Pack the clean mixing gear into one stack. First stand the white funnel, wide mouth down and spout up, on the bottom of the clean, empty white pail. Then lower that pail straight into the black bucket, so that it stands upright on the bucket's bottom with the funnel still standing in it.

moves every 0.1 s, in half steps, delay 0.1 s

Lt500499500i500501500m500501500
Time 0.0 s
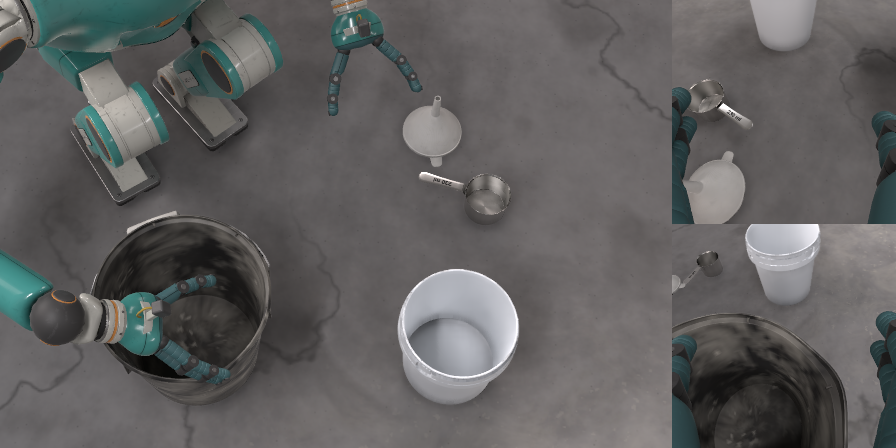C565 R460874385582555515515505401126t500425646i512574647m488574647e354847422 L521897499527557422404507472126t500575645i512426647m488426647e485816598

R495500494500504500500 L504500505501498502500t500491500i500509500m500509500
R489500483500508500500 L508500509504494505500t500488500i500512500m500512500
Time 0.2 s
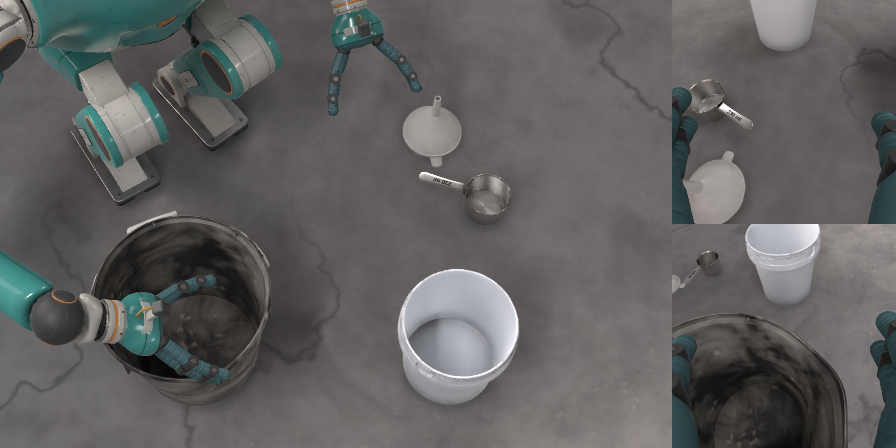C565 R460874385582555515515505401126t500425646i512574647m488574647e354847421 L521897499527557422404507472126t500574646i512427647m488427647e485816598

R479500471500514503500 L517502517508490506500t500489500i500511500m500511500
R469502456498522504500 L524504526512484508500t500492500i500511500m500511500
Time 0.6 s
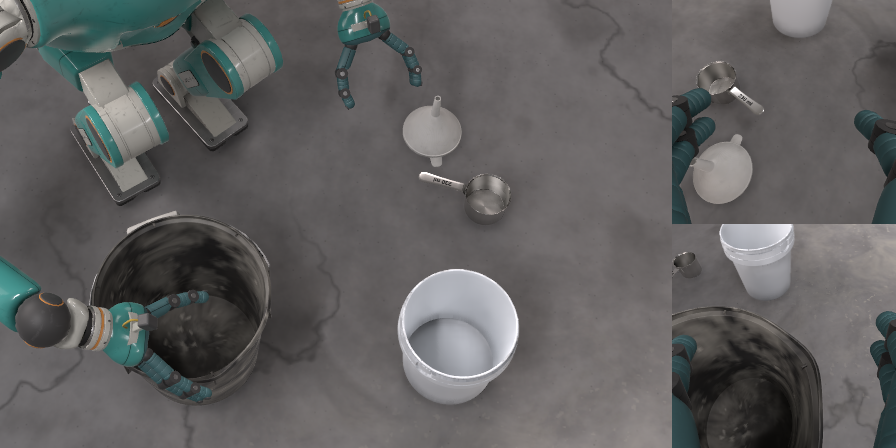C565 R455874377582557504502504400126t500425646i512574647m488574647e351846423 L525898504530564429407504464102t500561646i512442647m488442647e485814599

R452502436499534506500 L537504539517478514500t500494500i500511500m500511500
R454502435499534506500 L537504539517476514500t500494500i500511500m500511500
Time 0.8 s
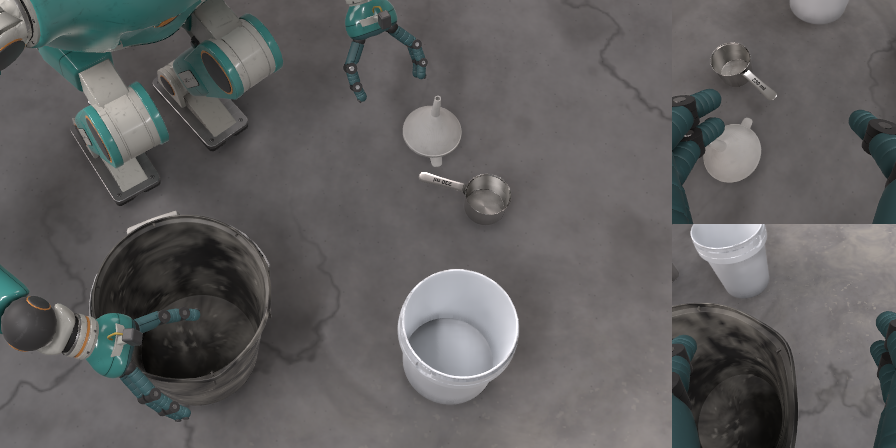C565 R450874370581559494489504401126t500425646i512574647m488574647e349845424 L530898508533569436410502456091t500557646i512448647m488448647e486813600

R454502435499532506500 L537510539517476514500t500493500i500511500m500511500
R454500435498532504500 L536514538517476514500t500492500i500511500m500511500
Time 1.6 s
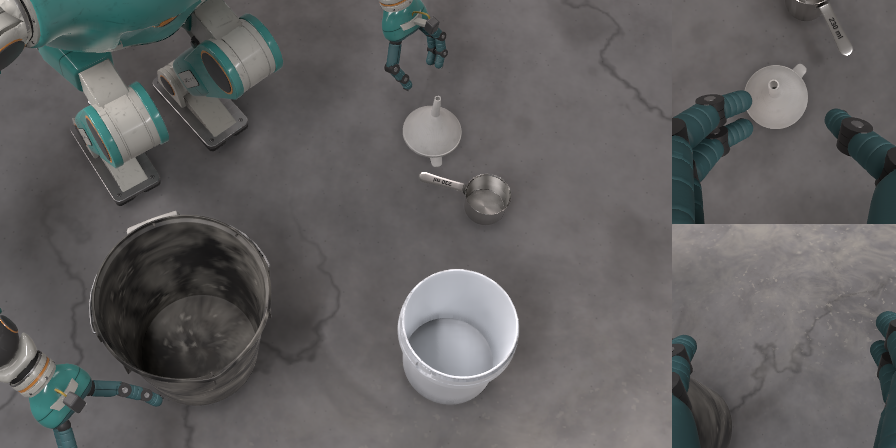C565 R430875342565564458445501417126t500425646i512574647m488574647e349845426 L544912521533589467429500429051t500538646i512470647m488470647e494818597

R486500480500510503500 L504528499504494502500t500493498i500507498m500507498
Lt500495500i500501500m500501500
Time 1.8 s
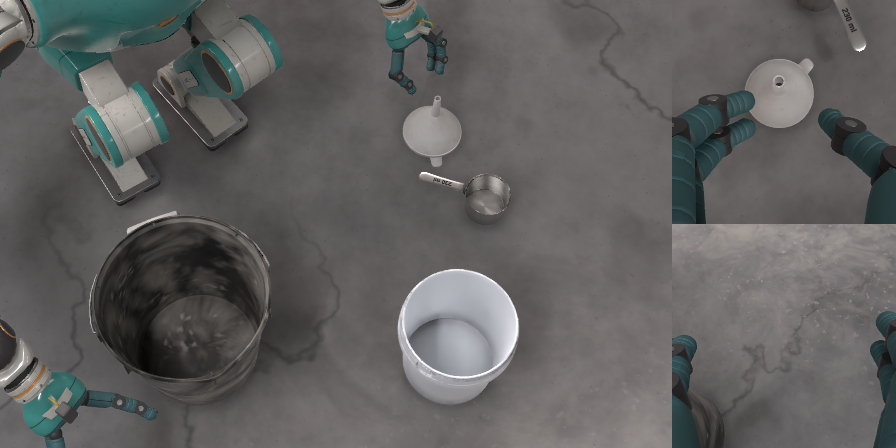C565 R428875338562564455440501420126t500425646i512574647m488574647e350846426 L545917522532590470431500427047t500535646i512471647m488471647e495823594

R500500500 L500502500t500493499i500504499m500504499
Lt500487497i500508498m500508498
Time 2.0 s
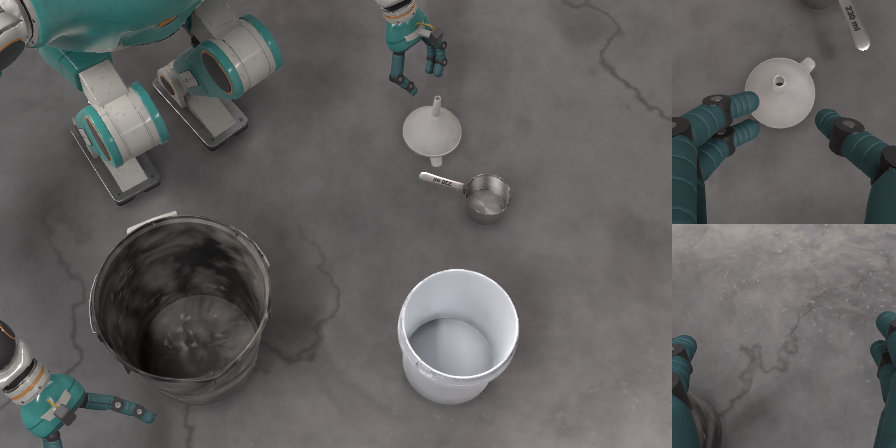C565 R427875338561564454440500420126t500425646i512574647m488574647e350846425 L545917521532590470432500427040t500531645i512474646m488474646e495824594

Lt500500501i500500501m500500501
L503506497t500500501i500500501m500500501
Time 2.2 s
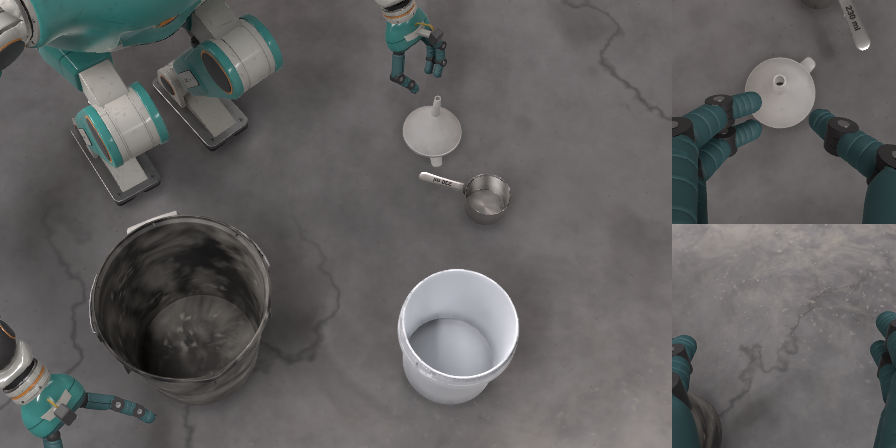C565 R428875338561564454440500420126t500425646i512574647m488574647e350846426 L545917522532590470432500427030t500524644i512478645m488478645e494824594

R500500500 L508518494t500502502i500497501m500497501
L512532490
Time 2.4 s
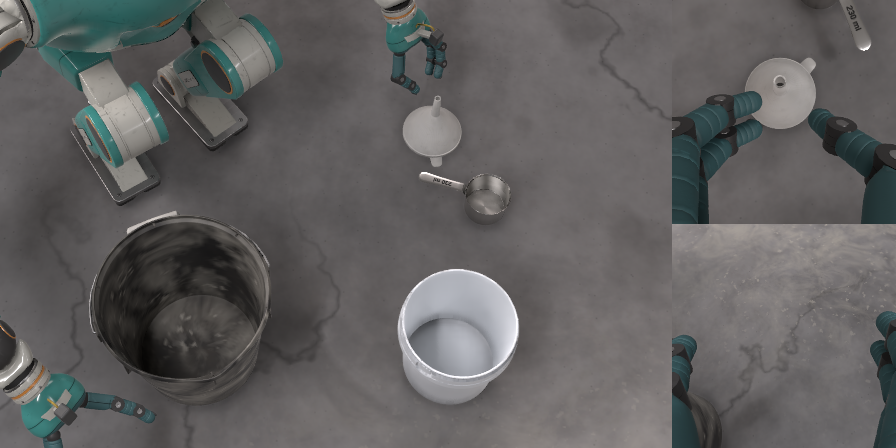C565 R428875338561564454440500420126t500425646i512574647m488574647e350846426 L545918521532590470432500427034t500527645i512476647m488476647e495824593

L517544486
L518546485
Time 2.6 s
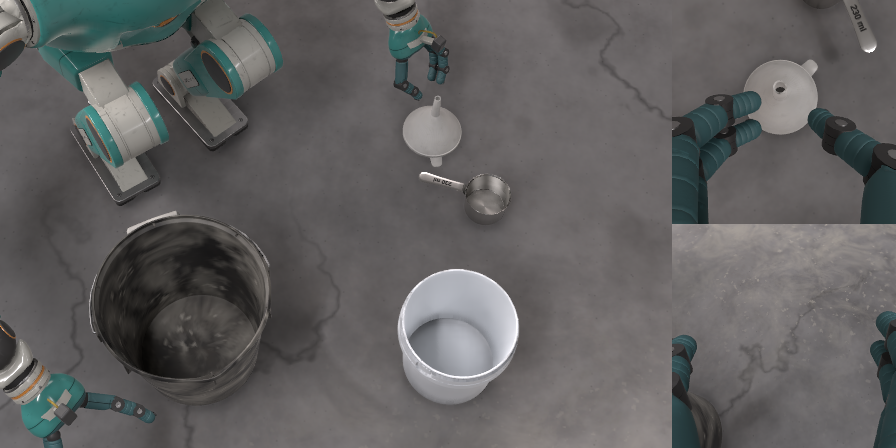C565 R428875338561564454440500420126t500425646i512574647m488574647e350846426 L547922520532590470432500427034t500526646i512475646m488475646e496827591

L518544485e524528475
L514534489e522520479
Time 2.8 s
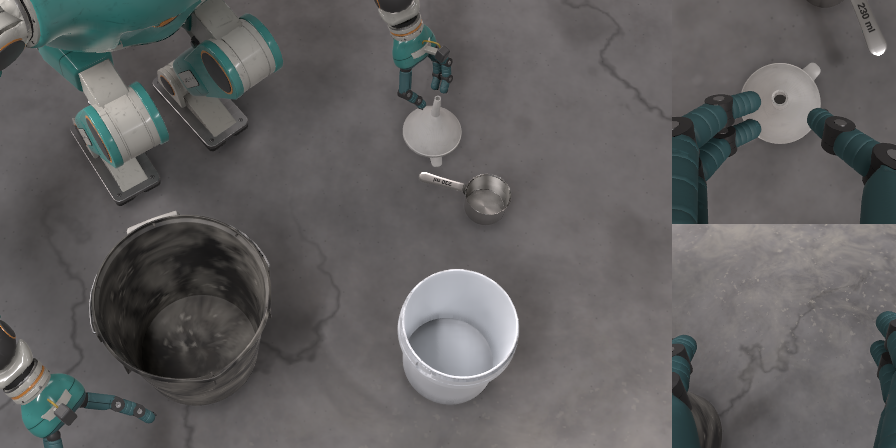C565 R428875338561564454440500420126t500425646i512574647m488574647e350846426 L549928518532590470432500427034t500526646i512475646m488475646e497831588

L509524492e511514485
L503514495e505510491
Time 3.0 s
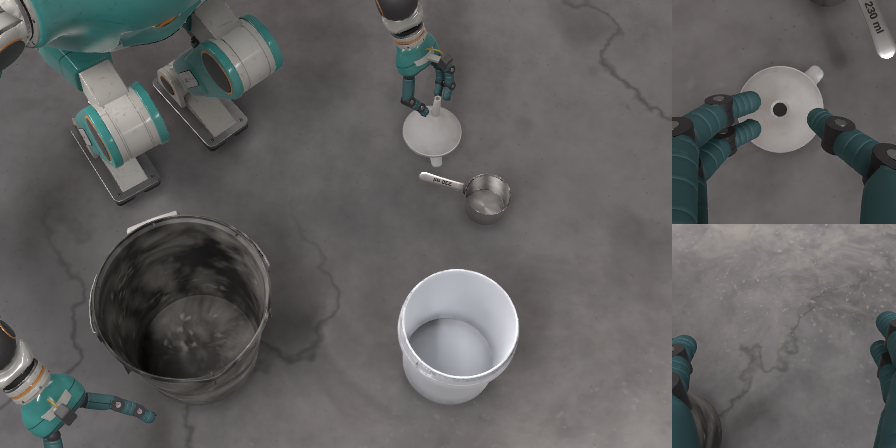C565 R428875338561564454440500420126t500425646i512574647m488574647e350846426 L550930517532590470432500427034t500526646i512475646m488475646e500833586

Le502506496
hold
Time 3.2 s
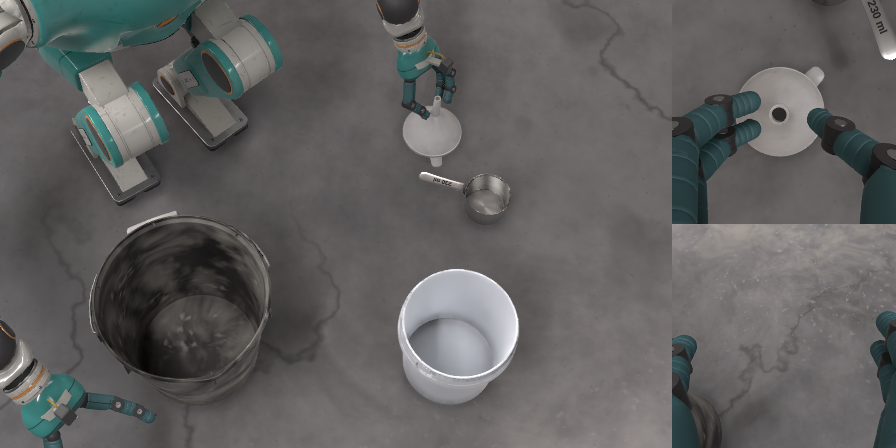C565 R428875338561564454440500420126t500425646i512574647m488574647e350846426 L550932517532590470432500427034t500526646i512475646m488475646e500834585

hold
L500500500t500499500
Lt500490500i500509500m500509500
Lt500488500i500512500m500512500
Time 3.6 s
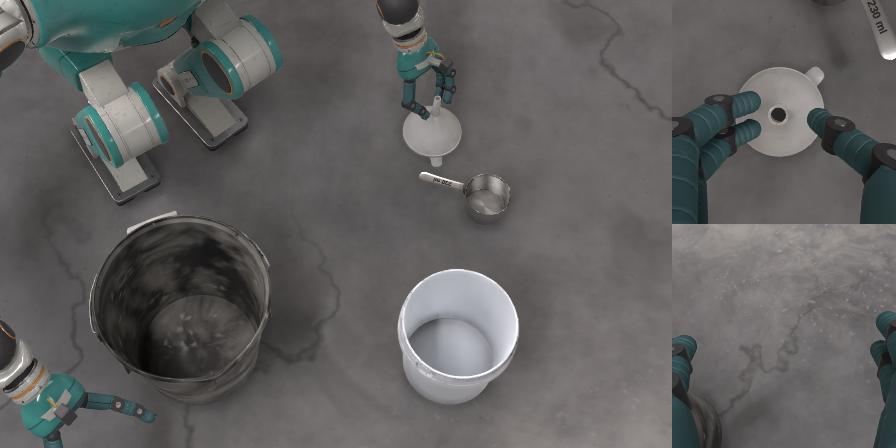C565 R428875338561564454440500420126t500425646i512574647m488574647e350846425 L550932517532590470432500427033t500526646i512475646m488475646e500834585

Lt500489500i500512500m500512500
Lt500497499i500502500m500502500
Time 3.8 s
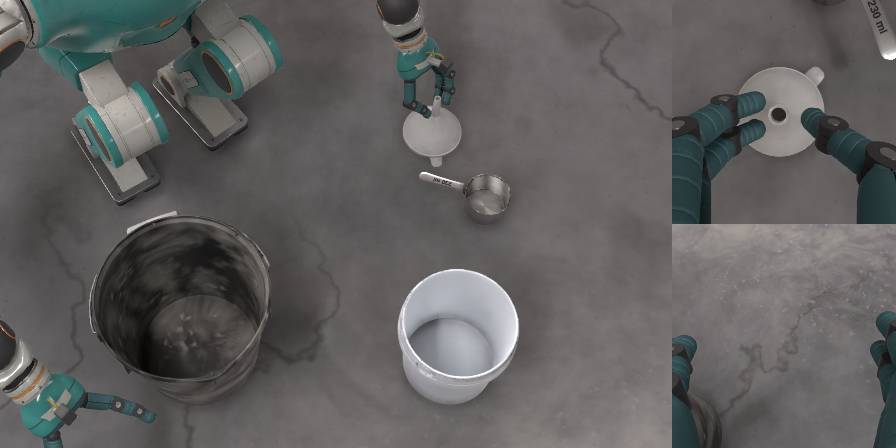C565 R428875338561564454440500420126t500425646i512574647m488574647e350846425 L550932517532590470432500427021t500519646i512481647m488481647e500834585

Lt500493497i500504498m500504498
Lt500492497i500505498m500504498
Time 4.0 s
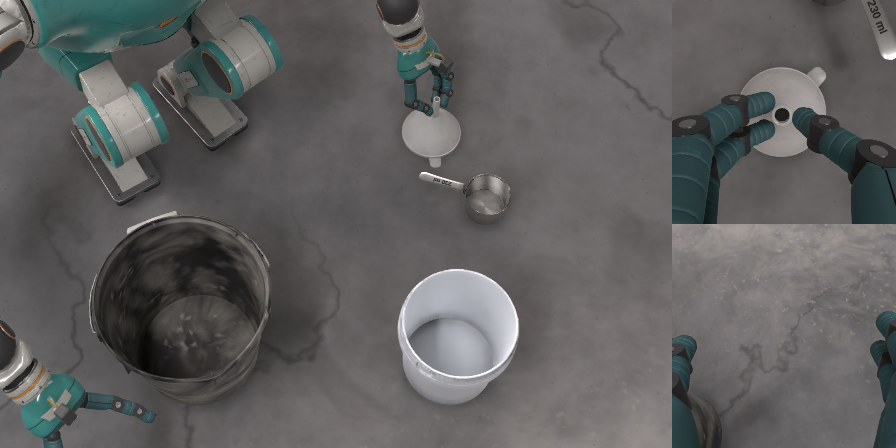C565 R428875338561564454440500420126t500425646i512574647m488574647e350846425 L551932517532590470432500427012t500515646i512485647m488486647e500834585

Lt500495499i500504499m500503499
Lt500498500m500501500
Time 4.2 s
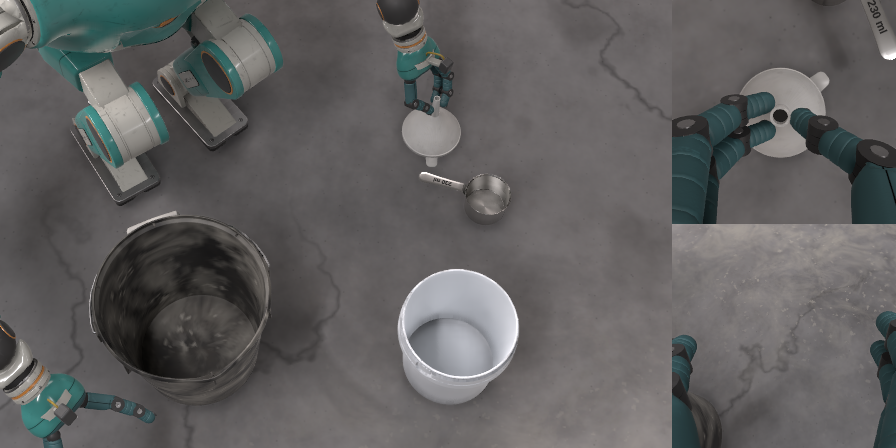C565 R428875338561564454440500420126t500425646i512574647m488574647e350846425 L550932517532590470432500427009t500512644i512485646m488487645e500834585

Li500504499m500501500
Lt500496498i500505498m500502499
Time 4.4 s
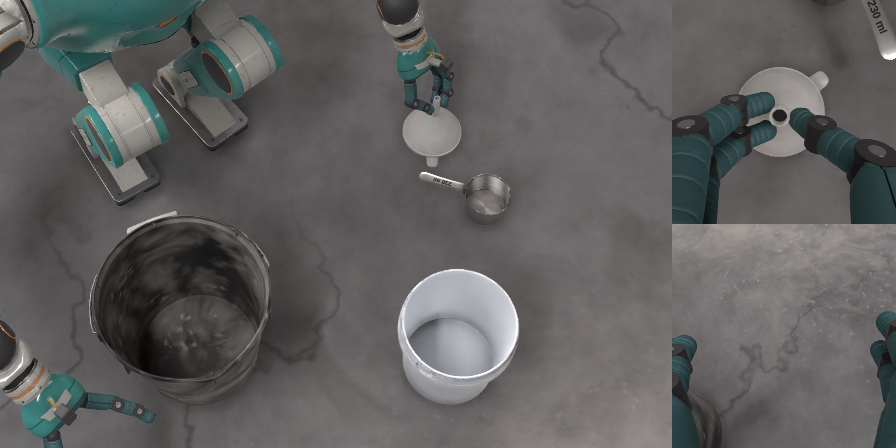C565 R428875338561564454440500420126t500425646i512574647m488574647e350846425 L550932517532590470432500427009t500512645i512485646m488487646e500834585

Lm500503499
L500488500t500495498i500506498
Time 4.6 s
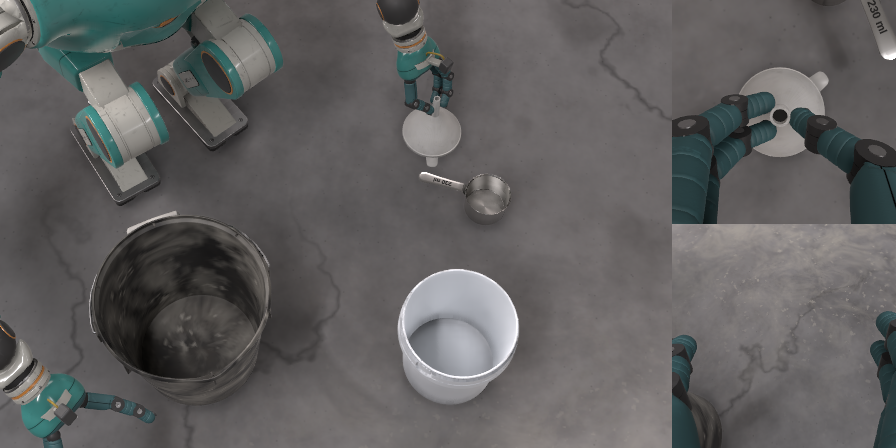C565 R428875338561564454440500420126t500425646i512574647m488574647e350846425 L550932517532590470432500427009t500513645i512485646m488487646e500834585

L500470500
L502446499500502500500
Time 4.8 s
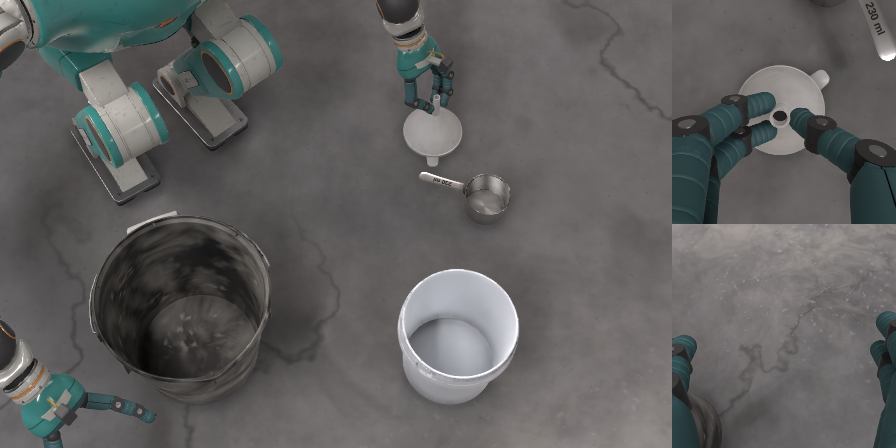C565 R428875338561564454440500420126t500425646i512574647m488574647e350846425 L550930517532590470432500427008t500512645i512486646m488488645e500834585

L505422496500504500500
L512406483500506500500
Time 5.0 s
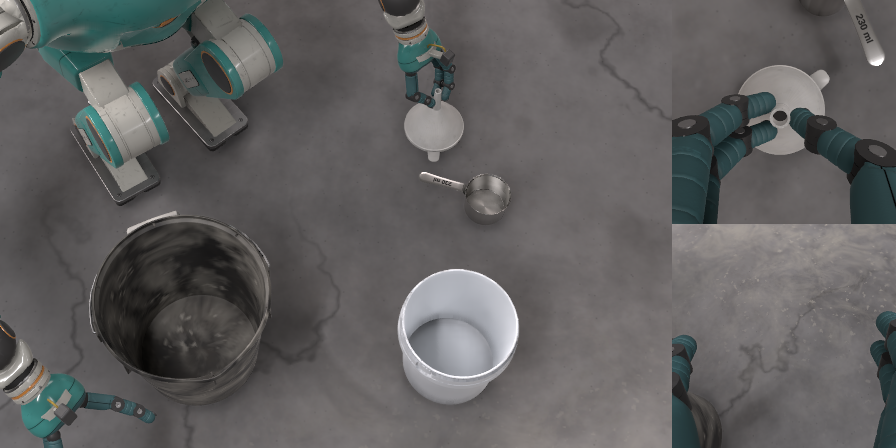C565 R428875338561564454440500420126t500425646i512574647m488574647e350846425 L551924516532590470431500428008t500512645i512486646m488488645e500831588

L522406464500508500500
L534418444500510500500t500494498i500506498m500503499e570474497
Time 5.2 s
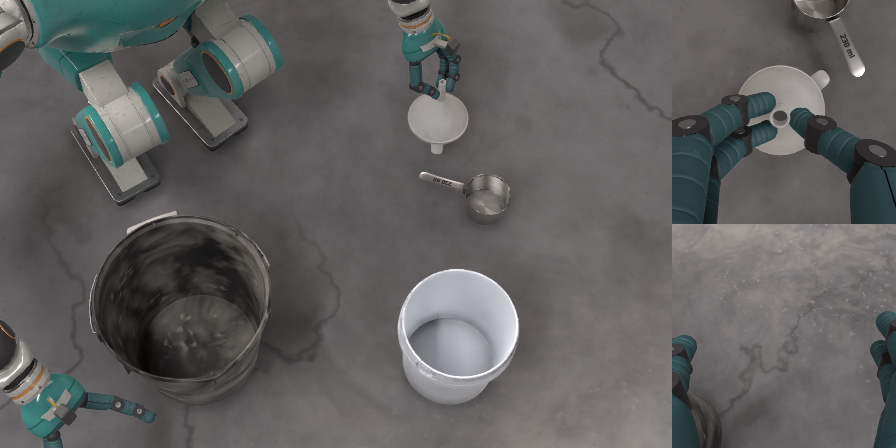C565 R428875338561564454440500420126t500425646i512574647m488574647e350846425 L552913514531590469429500429008t500512645i512486646m488488645e503826591

L539432428498512501500t500493498i500507498m500504499
L542442419498514501500
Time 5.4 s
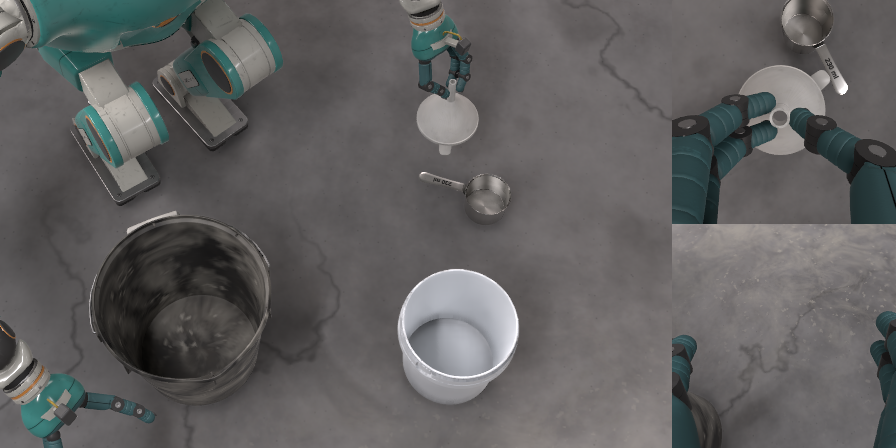C565 R428875338561564454440500420126t500425646i512574647m488574647e350846426 L556905507530590468427500432008t500512645i512486646m488488645e510824591

L541446414500514500500
L538448411500514500500t500493497i500508497m500505498
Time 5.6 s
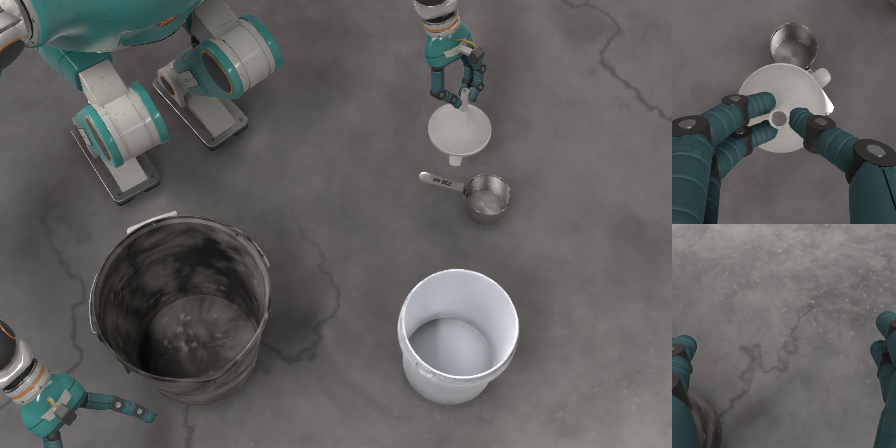C565 R428875338561564454440500420126t500425646i512574647m488574647e350846426 L561899498528590466423500436008t500512645i512486646m488488646e519823587

L534448409500514500500e582500442
L530446410500514500500
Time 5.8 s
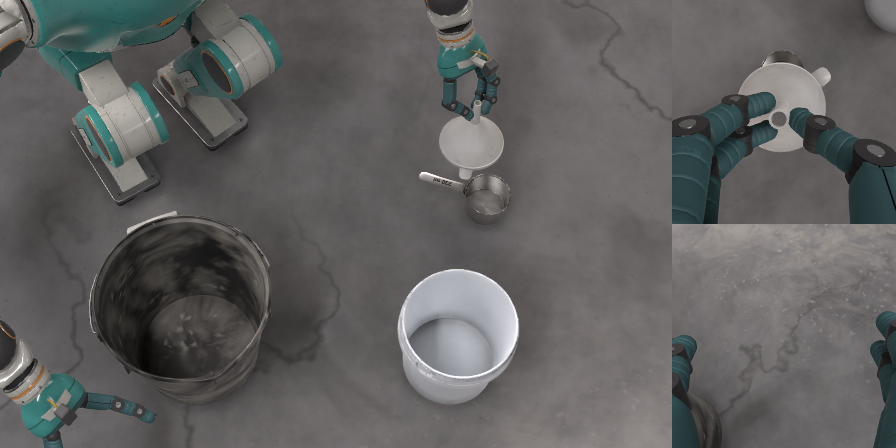C565 R428875338561565454440500420126t500425646i512574647m488574647e350846426 L564895491527590465421500439008t500512645i512486646m488488646e527824581

L526446409500514500500
L520448405498516501500
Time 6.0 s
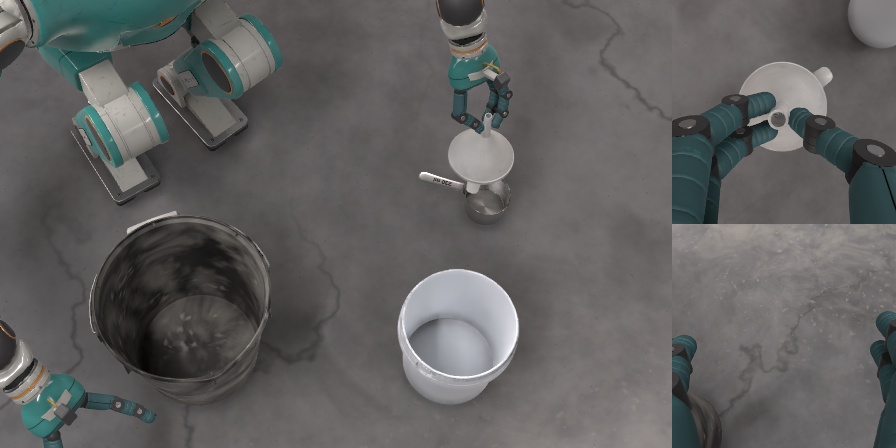C565 R428875338561564454440500420126t500425646i512574647m488574647e350846426 L568887479525590464417500444007t500511645i512486646m488488646e536824575

L515452405498516501500
L509456401500514500500
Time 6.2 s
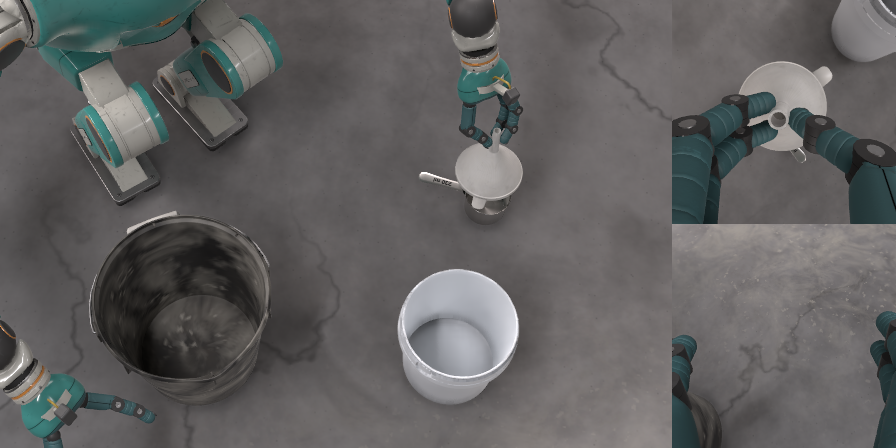C565 R428875338561565454440500420126t500425646i512574647m488574647e350846426 L570882469522590462414500450007t500511645i512486646m488488646e543825567

L504462398500514500500
L499472395498516501500
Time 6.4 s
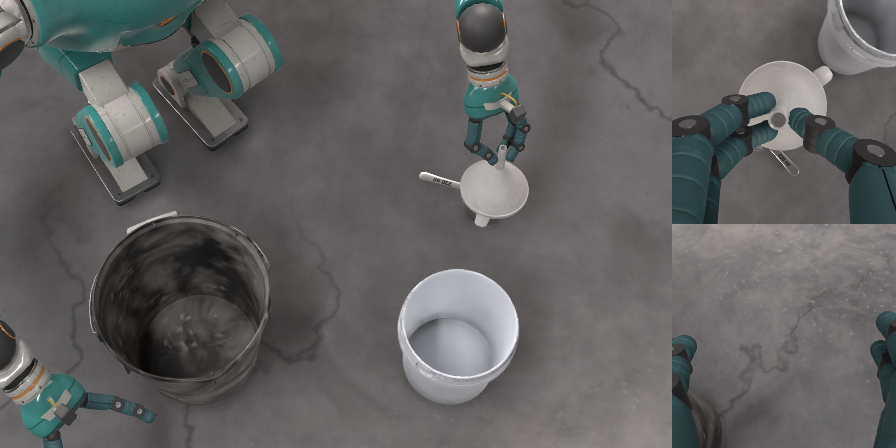C565 R428875338561565454440500420126t500425646i512574647m488574647e350846426 L570877458520590461411500454007t500511645i512486646m488488646e548825557

L492482393498516501500
L485490393500514500500
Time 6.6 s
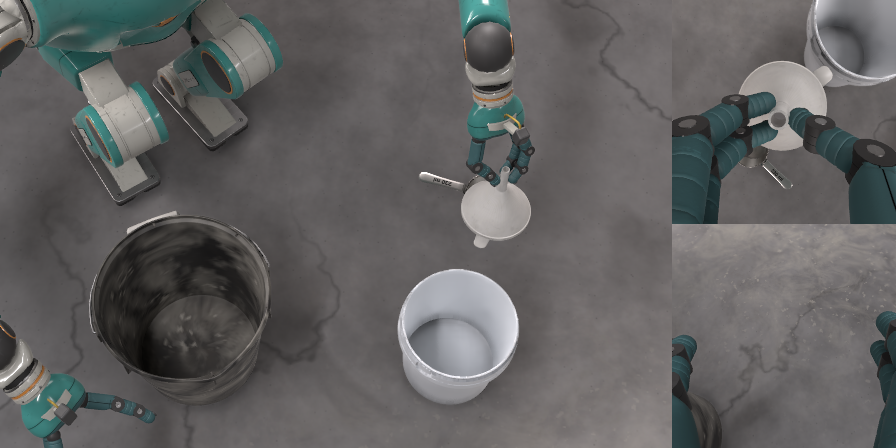C565 R428875338561565454440500420126t500425646i512574647m488574647e350846426 L570875446517590460409500460007t500511645i512486646m488488646e552827547

L479494393500514500500
L472498394500512500500
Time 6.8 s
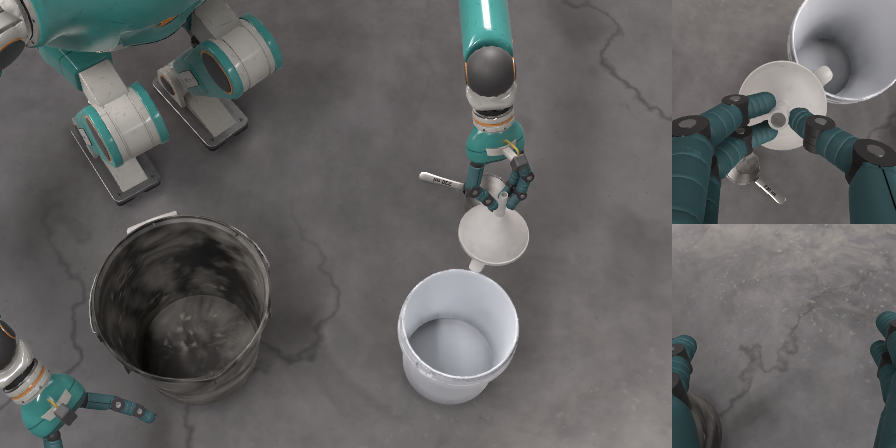C565 R428875338561565454440500420126t500425646i512574647m488574647e350846426 L569874438516590459407500463007t500511645i512486646m488488646e554830536

L466500396498512501500
L462500401497512500500
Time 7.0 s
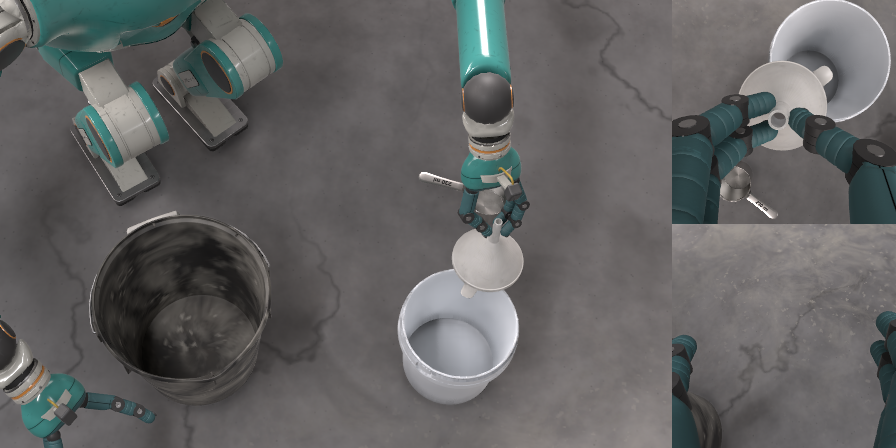C565 R428875338561565454440500420126t500425646i512574647m488574647e350846426 L565874423513590459405500469007t500511645i512486646m488488646e554832524

L462500410499512498500e488504414
L465500423500510500500e489500426
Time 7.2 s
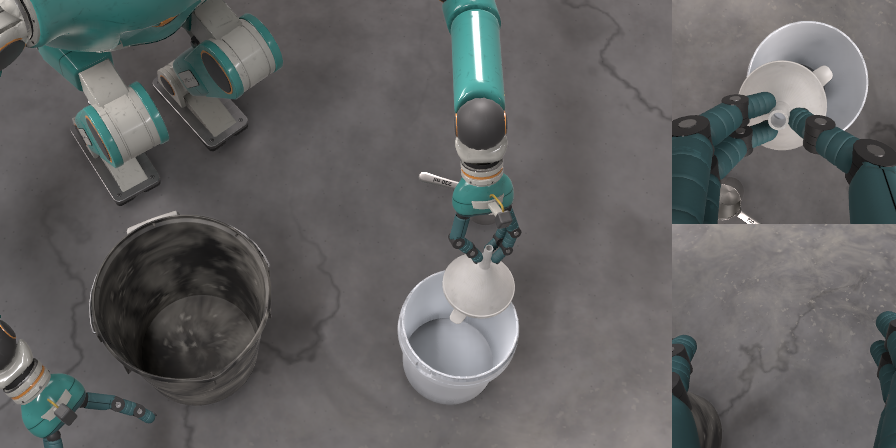C565 R428875338561565454440500420126t500425646i512574647m488574647e350846426 L561874413511590458404500473007t500511645i512486646m488488646e552834514

L473498445500506500500e489500446
L483500470498504501500
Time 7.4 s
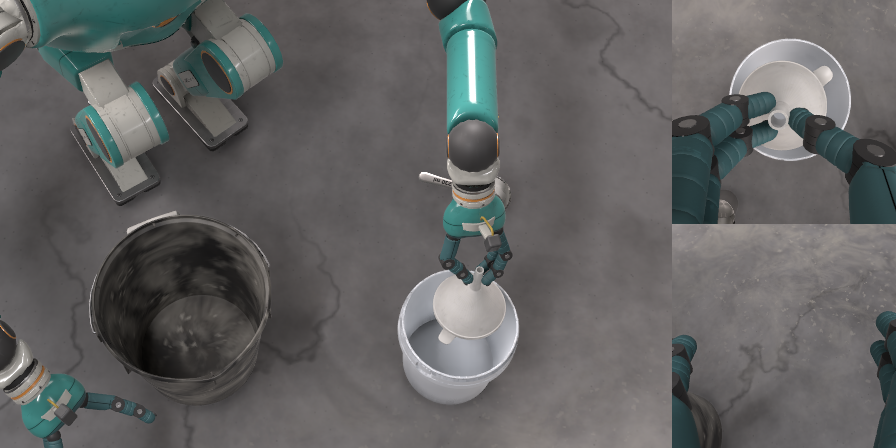C565 R428875338561565454440500420126t500425646i512574647m488574647e350846426 L557874405510590458403500476007t500511645i512486646m488488646e551833505

L494500489
hold
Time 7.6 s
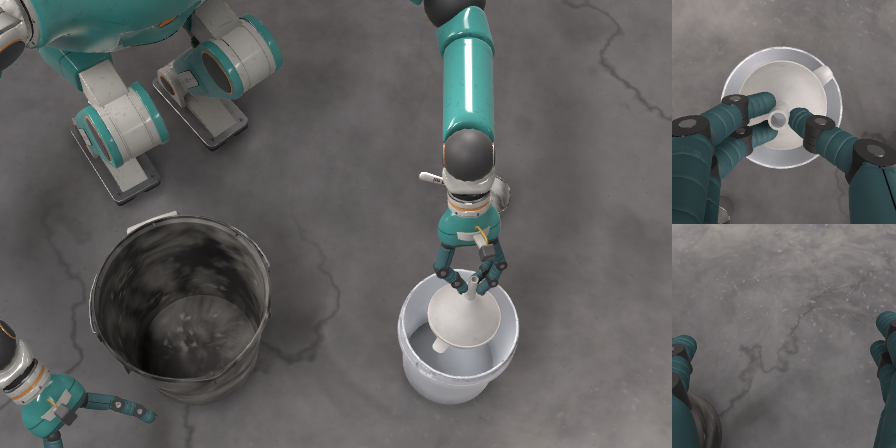C565 R428875338561564454440500420126t500425646i512574647m488574647e350846425 L556874403509590457403499478007t500511645i512486646m488488646e550834502

hold
hold
hold
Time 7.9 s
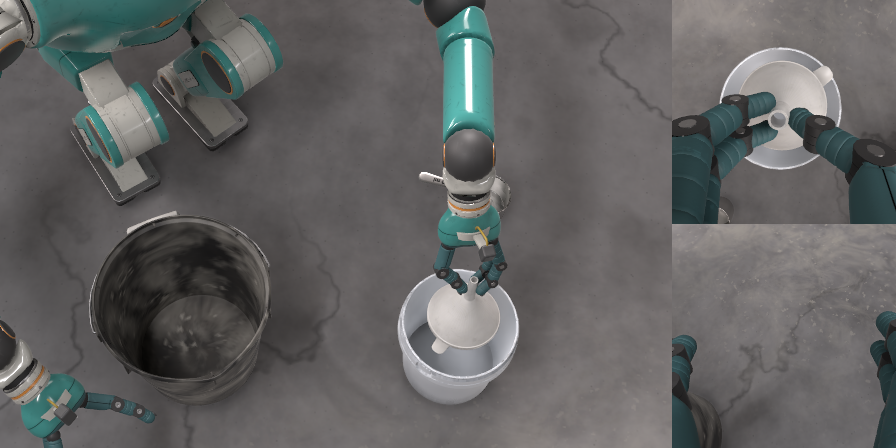C565 R428875338561564454440500420126t500425646i512574647m488574647e350846425 L556874402509590457403499478007t500511645i512486646m488488646e550834502

L503516500506500498500
L503534500513500497500
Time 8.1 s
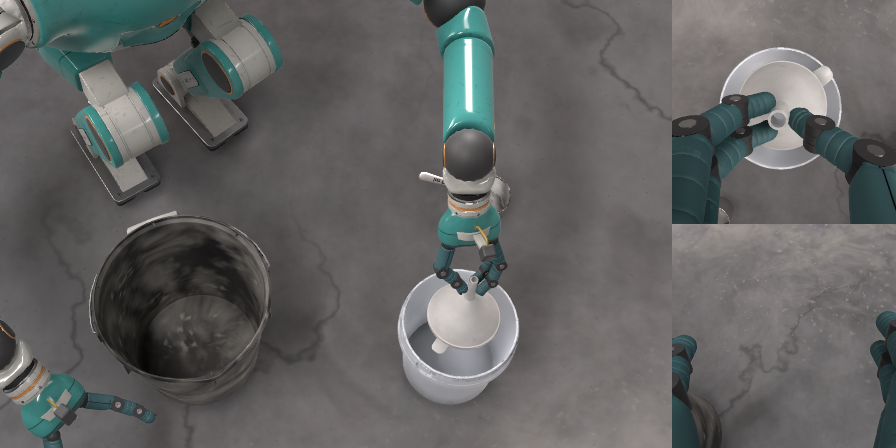C565 R428875338561564454440500420126t500425646i512574647m488574647e350846425 L556874403509590457403500478007t500511645i512486646m488488646e550834502

L502558499516500497500
L502574499513500497500
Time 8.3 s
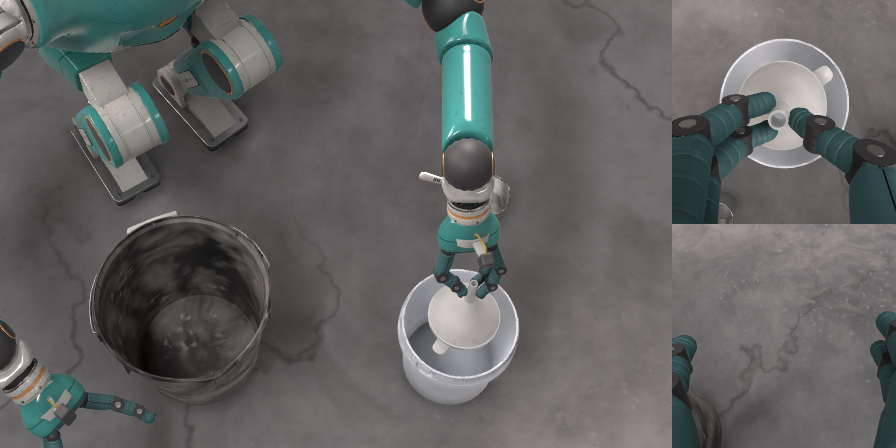C565 R428875338561565454440500420126t500425646i512574647m488574647e350846425 L556879403510592462403502478007t500511645i512486646m488488646e549834500

L503584500
L501586502
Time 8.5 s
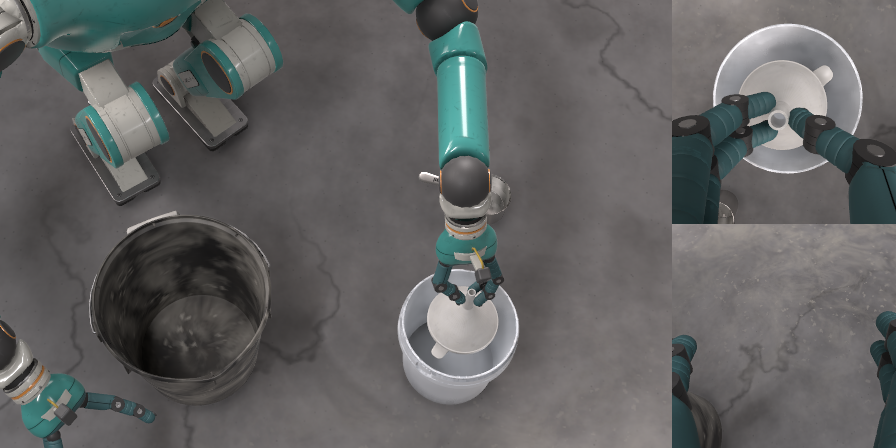C565 R428875338561565454440500420126t500425646i512574647m488574647e350846425 L556888403511594466403504478007t500511645i512486646m488488646e547835497

L498588501e478518495
L500588500500500500500e478516489
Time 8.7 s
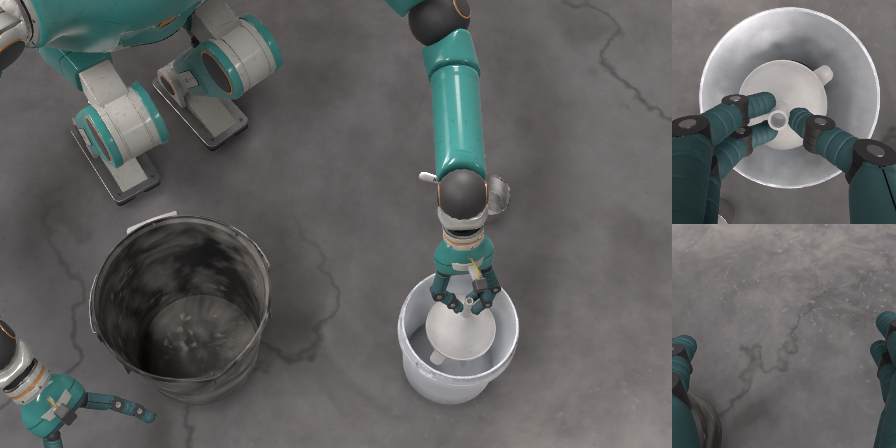C565 R428875338561564454440500420126t500425646i512574647m488574647e350846425 L556897403511594467403504478007t500511645i512486646m488488646e545838497

L500586500e476516486
L498588501
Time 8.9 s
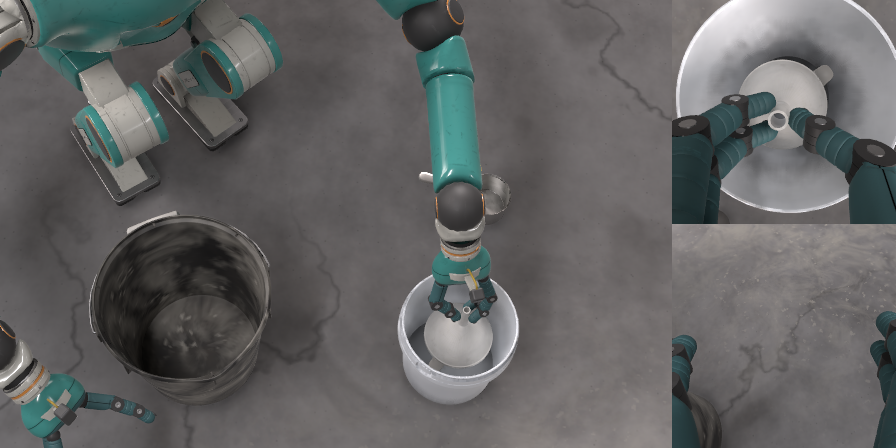C565 R428875338561564454440500420126t500425646i512574647m488574647e350846426 L556907403511594467403504478007t500511645i512486646m488488646e542839496

L500586500
L500582500
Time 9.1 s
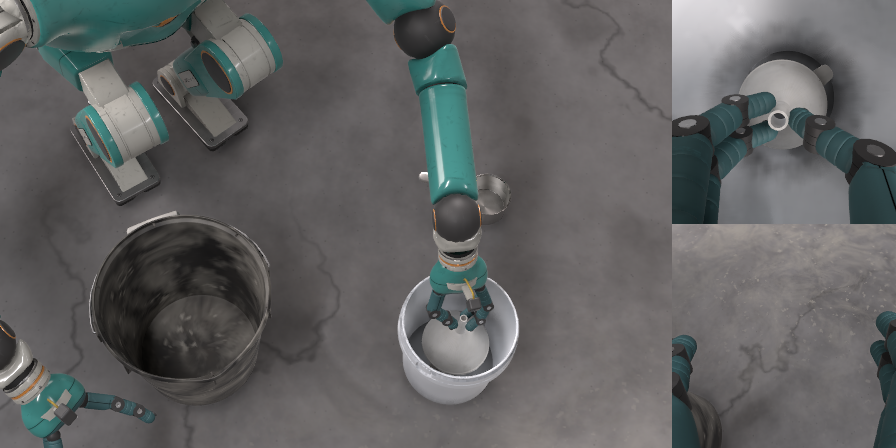C565 R428875338561564454440500420126t500425646i512574647m488574647e350846426 L556916403511594467402504478007t500511645i512486646m488488646e539841494

L500566500
L500550500
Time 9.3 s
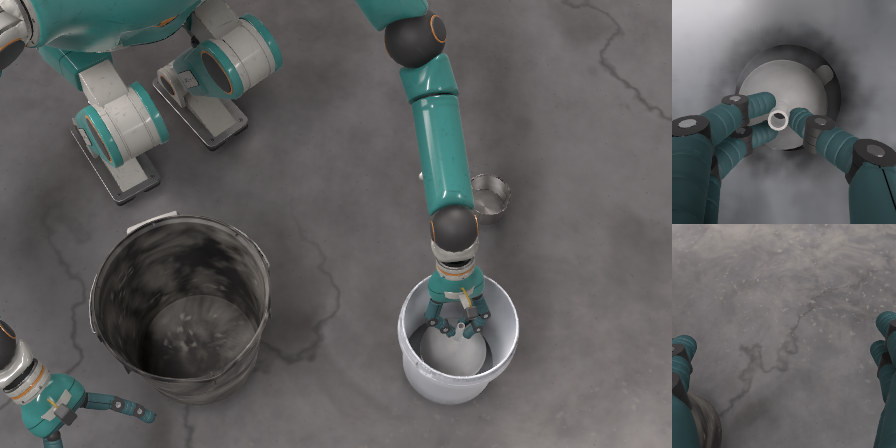C565 R428875338561565454440500420126t500425646i512574647m488574647e350846426 L556925403511594467402504478007t500511645i512486646m488488646e536842491

L500534500
L500522500
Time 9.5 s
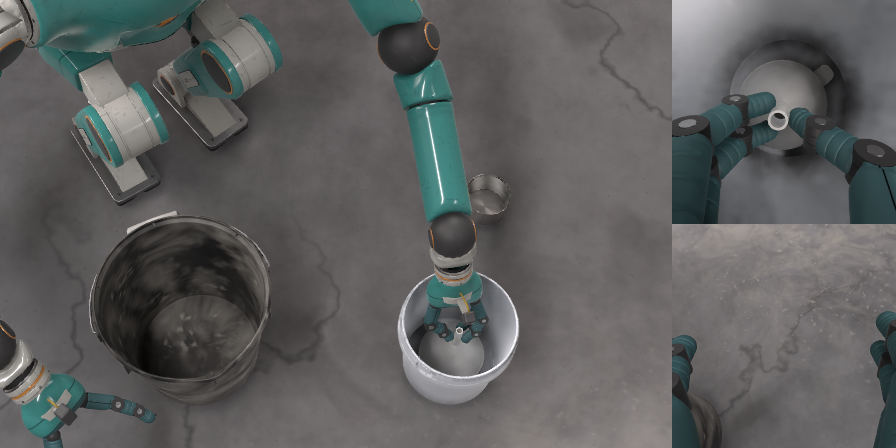C565 R428875338561564454440500420126t500425646i512574647m488574647e350846426 L556929403511594467402504478007t500511645i512486646m488488646e533843488

L500510500
hold
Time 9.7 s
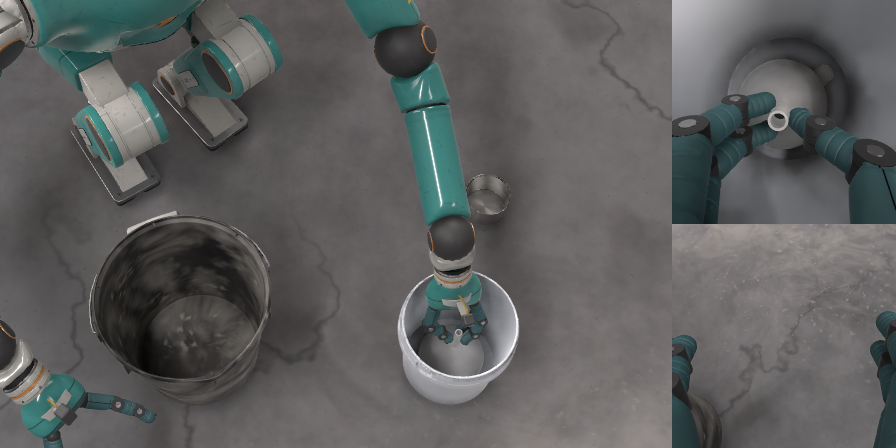C565 R428875338561564454440500420126t500425646i512574647m488574647e350846426 L556931403511594466402504478007t500511645i512486646m488488645e532843487

hold
L500502503t500497499i500504499m500502499
Lt500499500i500501500m500500501
Lt500502500i500498500m500498500
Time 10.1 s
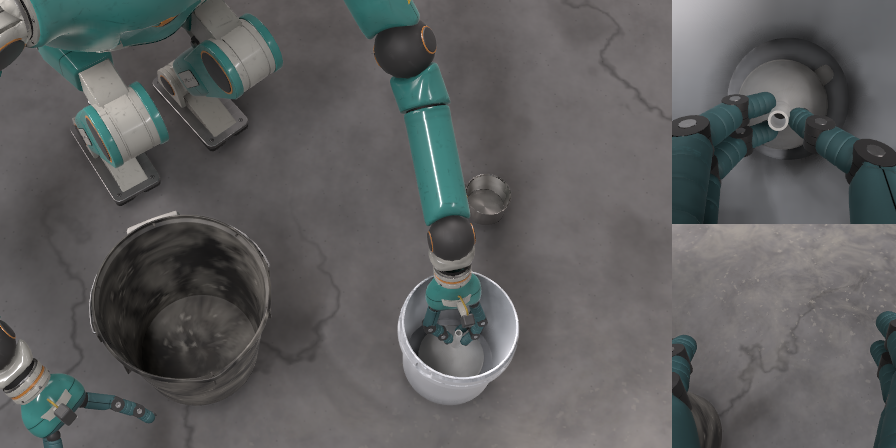C565 R428875338561564454440500420126t500425646i512574647m488574647e350846426 L556931403511593466402504478007t500512645i512486646m488488645e532843487

L501500502t500503500i500497500m500497500
L501492502497498500500t500504500i500496500m500496500
